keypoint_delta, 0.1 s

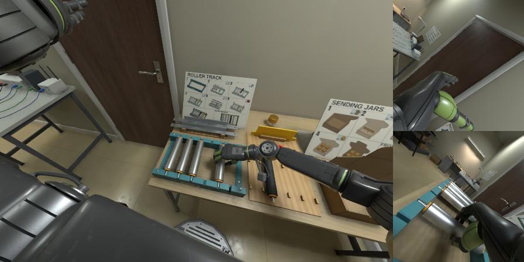R 120 575 306, -28 95 15, -93 -31 19, 34, tips 16 22 124, 23 71 125, 6 71 126, -10 42 56, -22 42 51. L -198 4 376, 47 -3 88, 88 2 -47, 96, tips 15 12 123, 21 -106 124, 4 -106 125, -13 -107 122, -28 -104 102. Base. Head 20 48. Camera 626, 0 75 66, 100 0 0

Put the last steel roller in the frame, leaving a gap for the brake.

R499500500487496503515505498t500523494i499488497m500489496r500501500l500500500 L500500500t500500500i500500500m500500500r500500500l500500500 B500500500
